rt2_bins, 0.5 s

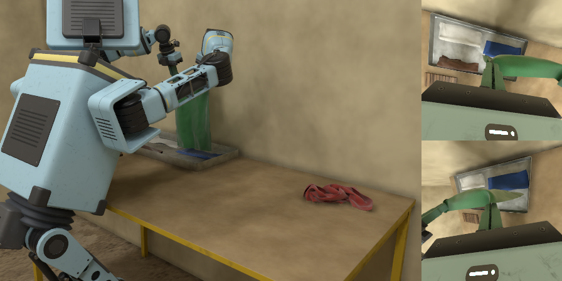R 636 -40 1172, 24 43 -87, 13 -90 -41, 2. L 633 143 1172, 34 -1 -94, 1 -100 2, 3. Base. Camera -667 -1180 1366, 74 63 -26, 65 -76 1

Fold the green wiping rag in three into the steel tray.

0 127 132 98 115 128 123 255 128 131 99 128 127 127 255 128 128 128
